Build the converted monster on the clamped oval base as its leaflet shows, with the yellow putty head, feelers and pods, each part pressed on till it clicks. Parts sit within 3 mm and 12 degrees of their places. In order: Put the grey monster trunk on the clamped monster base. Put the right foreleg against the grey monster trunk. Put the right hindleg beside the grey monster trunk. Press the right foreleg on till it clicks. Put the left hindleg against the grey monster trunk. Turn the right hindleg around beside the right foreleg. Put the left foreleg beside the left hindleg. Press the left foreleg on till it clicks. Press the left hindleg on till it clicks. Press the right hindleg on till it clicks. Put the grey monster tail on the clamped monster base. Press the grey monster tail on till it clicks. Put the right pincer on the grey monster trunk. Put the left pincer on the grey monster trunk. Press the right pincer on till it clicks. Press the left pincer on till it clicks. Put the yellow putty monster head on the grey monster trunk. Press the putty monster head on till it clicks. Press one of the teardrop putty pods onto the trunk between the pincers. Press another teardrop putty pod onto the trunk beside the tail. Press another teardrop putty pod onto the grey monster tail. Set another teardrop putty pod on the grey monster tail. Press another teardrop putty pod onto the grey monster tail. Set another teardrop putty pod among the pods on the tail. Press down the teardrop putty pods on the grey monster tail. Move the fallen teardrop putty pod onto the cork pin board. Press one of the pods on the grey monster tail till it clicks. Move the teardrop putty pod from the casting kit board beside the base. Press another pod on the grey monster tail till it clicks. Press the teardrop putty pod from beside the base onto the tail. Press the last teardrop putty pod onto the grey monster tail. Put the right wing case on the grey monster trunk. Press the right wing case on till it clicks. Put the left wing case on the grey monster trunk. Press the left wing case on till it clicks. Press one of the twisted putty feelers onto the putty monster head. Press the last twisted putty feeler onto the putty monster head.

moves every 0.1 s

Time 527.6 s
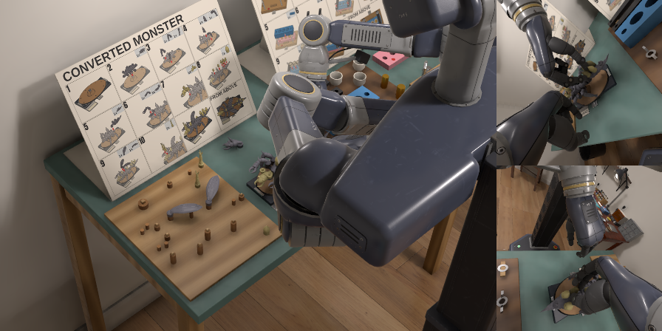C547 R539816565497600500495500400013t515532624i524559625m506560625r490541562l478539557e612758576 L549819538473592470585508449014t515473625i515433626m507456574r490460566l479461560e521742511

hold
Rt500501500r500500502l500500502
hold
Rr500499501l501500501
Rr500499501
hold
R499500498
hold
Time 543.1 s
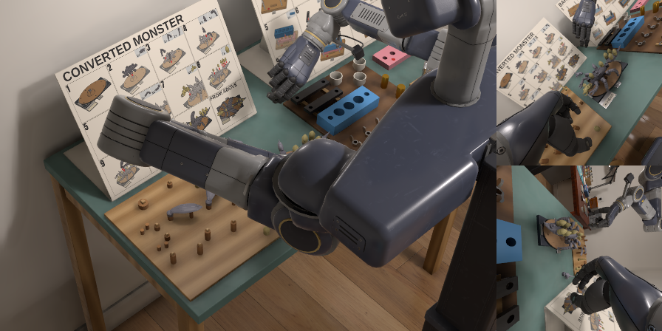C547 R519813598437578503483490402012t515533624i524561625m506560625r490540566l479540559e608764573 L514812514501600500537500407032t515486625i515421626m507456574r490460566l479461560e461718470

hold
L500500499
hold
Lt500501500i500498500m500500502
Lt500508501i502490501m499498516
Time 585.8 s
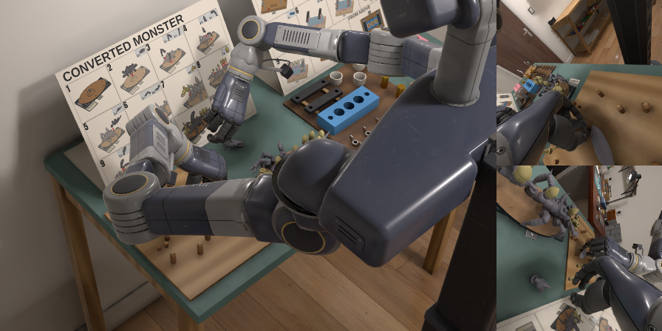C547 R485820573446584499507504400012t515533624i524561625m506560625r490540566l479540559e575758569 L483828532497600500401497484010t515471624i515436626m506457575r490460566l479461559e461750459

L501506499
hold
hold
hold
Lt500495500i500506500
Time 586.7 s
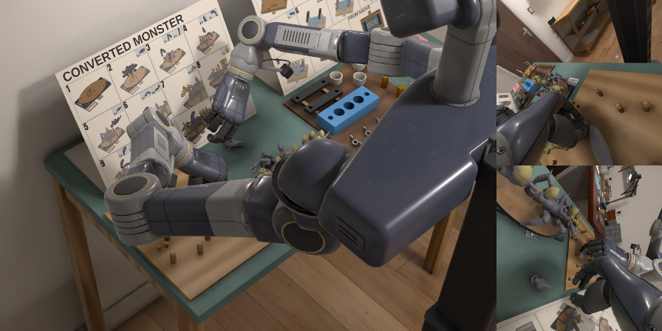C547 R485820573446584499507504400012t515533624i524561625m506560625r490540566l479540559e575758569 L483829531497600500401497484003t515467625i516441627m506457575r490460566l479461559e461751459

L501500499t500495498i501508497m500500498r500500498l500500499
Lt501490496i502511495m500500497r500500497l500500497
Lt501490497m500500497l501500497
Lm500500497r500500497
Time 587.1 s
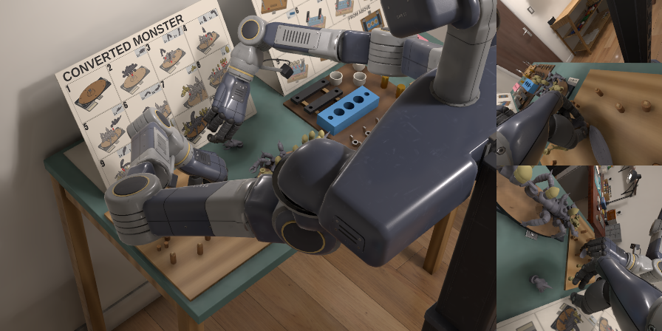C547 R485820573446584499507504400012t515533624i524561625m506560625r490540566l479540559e575758569 L483829532497600500401497484002t515466624i516442625m506457572r491460563l479461557e461751459

Lm500500497r500500497l501499497
Lm500500497
Lm500500497r499500497l500500498
Lm500500497r499500497l500500498
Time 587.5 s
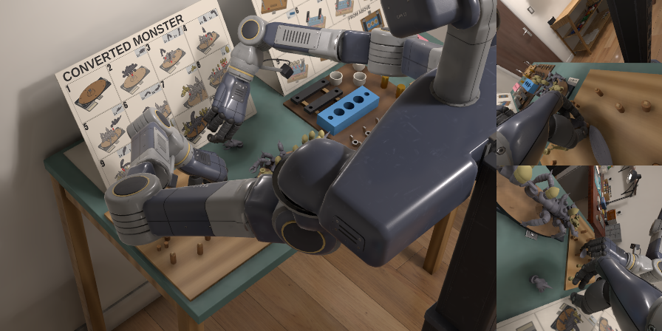C547 R485820573446584499507504400012t515533624i524561625m506560625r490540566l479540559e575758569 L483829531497600500401497484002t515466624i516442625m506456568r490460560l479460554e461751459

hold
Lm500500497r500499498l500499498
hold
L500498499
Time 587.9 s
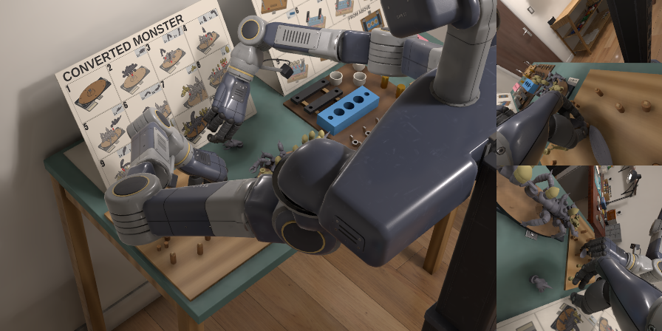C547 R485820573446584499507504400012t515533624i524561625m506560625r490540566l479540559e575758569 L483829531497600500401497484002t515466624i516442625m506456565r490459558l479460552e461751459

L500496499m500499498r500499499l500499499
L501493499
L501491499
L501491500r500499499
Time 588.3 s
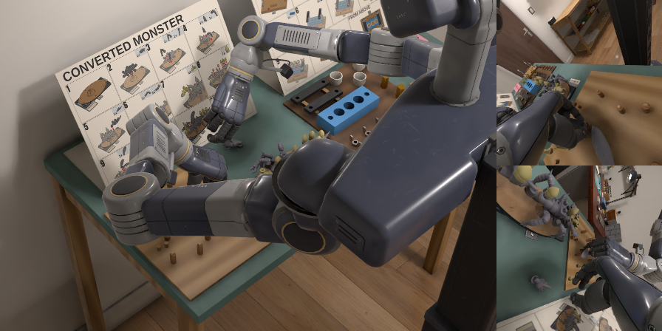C547 R485820573446584499507504400012t515533624i524561625m506560625r490540566l479540559e575758569 L483827531497600500401497484003t515466624i516442625m506455563r490459557l478459551e460750459

L501491500e499494502
L501493499e499494502
L501496499
hold
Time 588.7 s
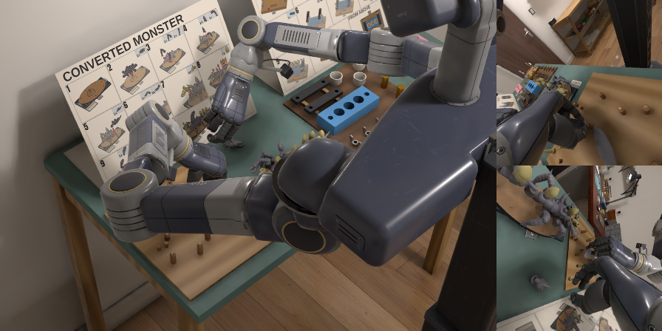C547 R485820573446584499507504400012t515533624i524561625m506560625r490540566l479540559e575758568 L483824531497600500401497484003t515466624i516442625m506455563r490458556l478459551e460748458

hold
Lt502490497i501510497r499499499
L501495499
L501488499
L501479499
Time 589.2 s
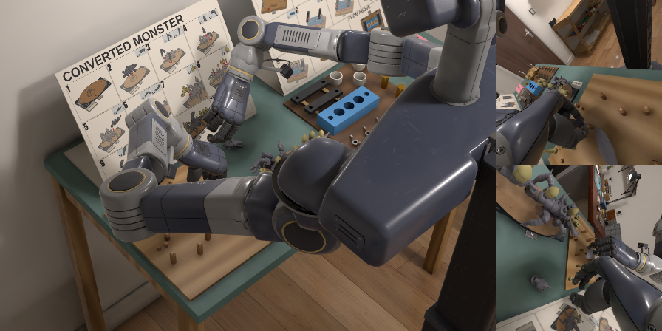C547 R485820573446584499507504400012t515533624i524561625m506560625r490540566l479540559e575758568 L483822532497600500401497484003t516466624i516442626m506455563r490457556l478459551e459747458

L502469499
L510467505500499500500e496483502
L526472515501498500500e500486513
L541482524502497499500e505493520
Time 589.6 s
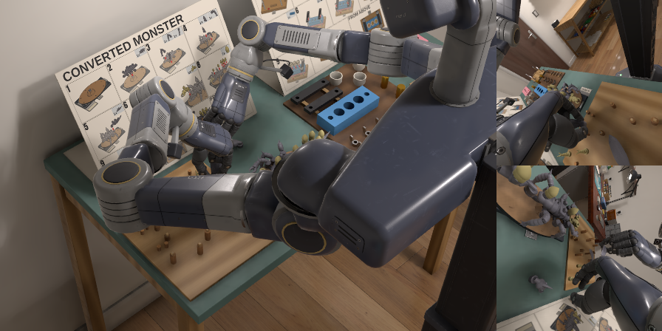C547 R485820572447584500507504400012t515533624i524561625m506560625r490540566l479540559e575758569 L488810535497600501402497483003t516466624i516442626m506455563r490457556l478459551e458741459

L548492529502496499500e509499525
L551498530503495499500e512502530
L552499530503496499500e515503531
L548499527503496499500e516503530
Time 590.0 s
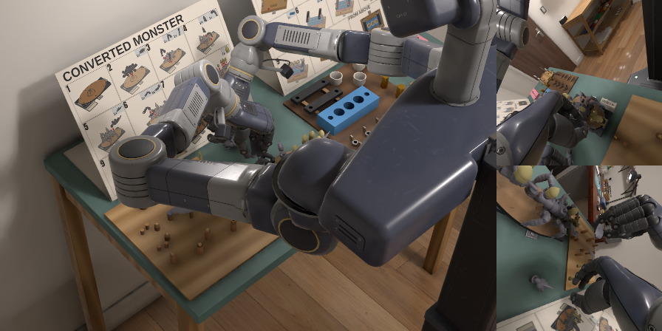C547 R485820573446584499507504400012t515533624i524561625m506560625r490540566l479540559e575758569 L509808548498600504403499477003t516466624i516442626m506455563r490457556l478459551e463740471

L542501523502496499500e516503526
L529506516502498500500
L514514507502499500500
L503517501
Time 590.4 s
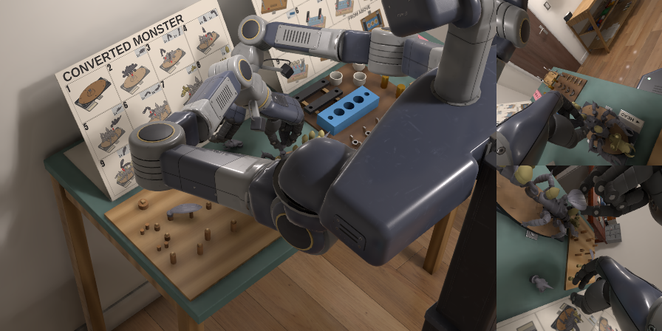C547 R486820573446584499507504400012t515533624i524561625m506560625r490540566l479540559e575758569 L522811556498600506404500473003t516466624i516442626m506455563r490457556l478459551e468743479

L499515499
L500510498
hold
hold
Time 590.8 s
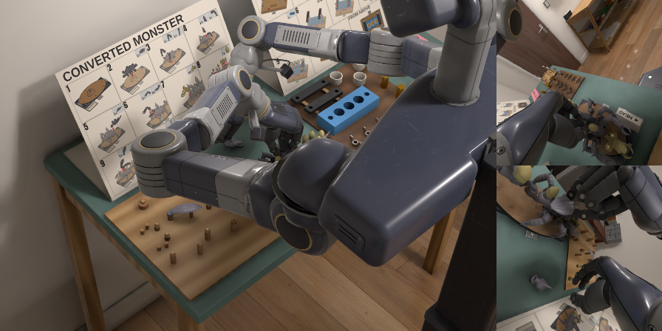C547 R485820573446584499507504400012t515533624i524561625m506560625r490540566l479540559e575758568 L522815556499600507404500473003t516466624i516442626m506455563r490457556l478459551e469746479

hold
L500499500500501500500
L500499500500502500500
L500499499500503500500
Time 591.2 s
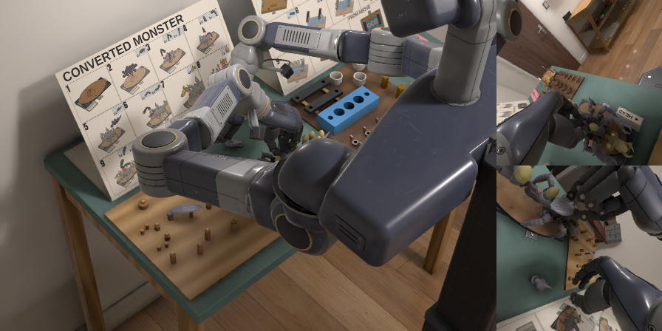C547 R485820573446584499507504400012t515533624i524561625m506560625r490540566l479540559e575758568 L522815556499600507403500474003t516466624i516442626m506455563r490457556l478459551e469746480

L500499499500503500500
L500500499499502500500
L500500499499502499500
L500499499500503499500
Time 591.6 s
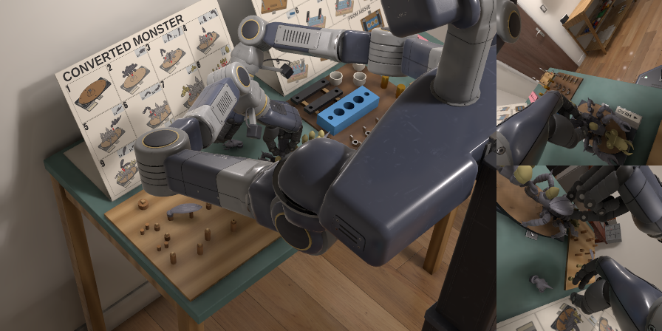C547 R485820573446584499507504400012t515533624i524561625m506560625r490540566l479540559e575758568 L522815556500600506402501478003t516466624i516442626m506455563r490457556l478459551e470746480

L500500499500503500500
hold
L501501499500501500500
L501501499
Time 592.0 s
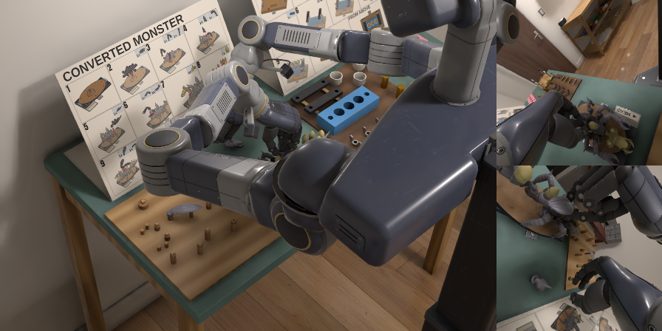C547 R485820573446584499507504400012t515533624i524561625m506560625r490540566l479540559e575758568 L522816556500600506402501481003t516466624i516442626m506455563r490457556l478459551e471747481

L500501499
hold
hold
L501500498
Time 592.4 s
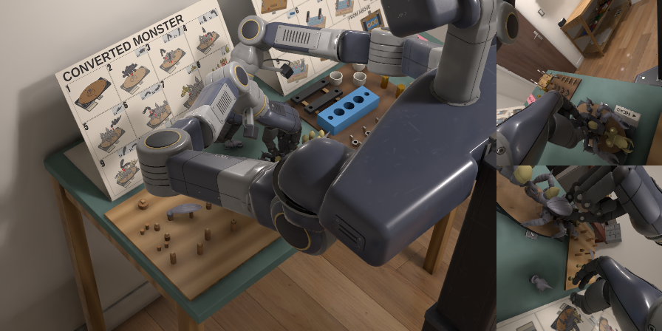C547 R485820573446584499507504400012t515533624i524561625m506560625r490540566l479540559e575758568 L522816556500600506402501481003t516466624i516442626m506455563r490457556l478459551e471747481

hold
hold
L501500499t500491497e501497503
hold
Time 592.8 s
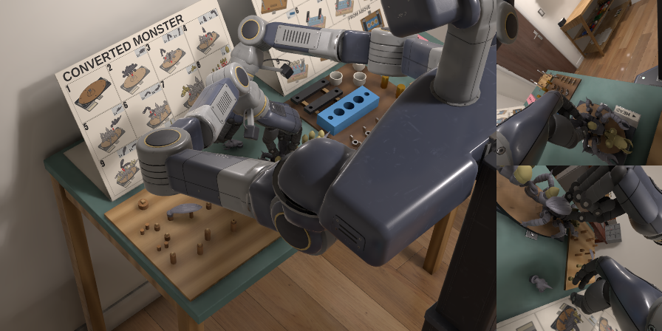C547 R485820573446584499507504400012t515533624i524561625m506560625r490540566l479540559e575758568 L522817556500600506402501481003t516466624i516442626m506455563r490457556l478459551e471747481

L501500500
hold
hold
L499499499
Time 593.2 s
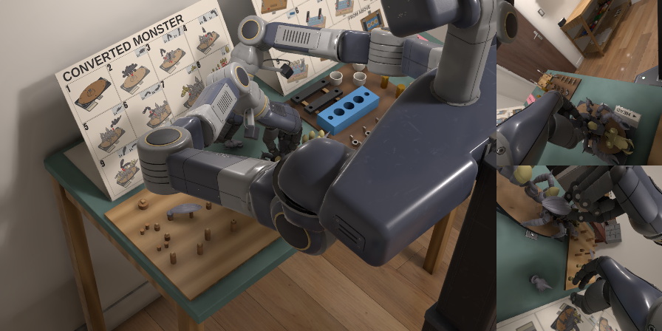C547 R485820573446584499507504400012t515533624i524561625m506560625r490540566l479540559e575758568 L522817556500600506402501481003t515466624i516442626m506455563r490457556l478459551e471746482

L499500499
hold
hold
hold
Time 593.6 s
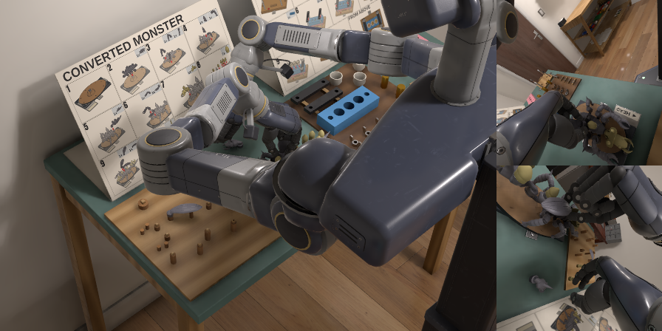C547 R485820573446584499507504400012t515533624i524561625m506560625r490540566l479540559e575758568 L522817556500600506402501481003t515466624i516442626m506455563r490457556l478459551e471747481

L501500498
L501501499
L501502499
hold
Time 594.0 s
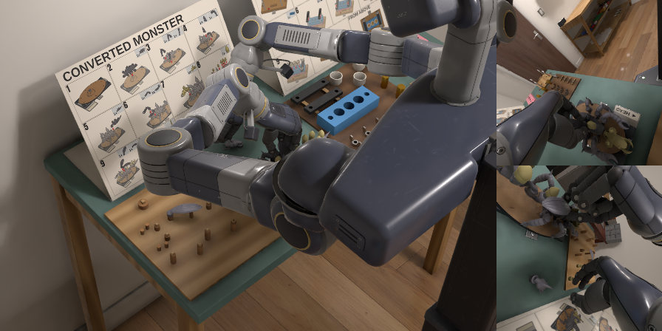C547 R485820573446584499507504400012t515533624i524561625m506560625r490540566l479540559e575758568 L522817556500600506402501481003t515466624i516442626m506455563r490457556l478459551e471747481

L500500499
hold
hold
Lt501495499i501505499
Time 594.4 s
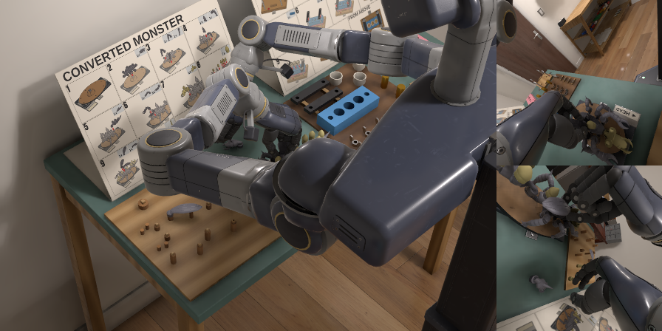C547 R485820573446584499507504400012t515533624i524561625m506560625r490540566l479540559e575758568 L522817556500600506402501481003t515466624i516442626m506455563r490457556l478459551e471747481

Lt499500500i500501500
Lt500502500i500499500
Lt500503500i500498500
Lt500504500i499496500
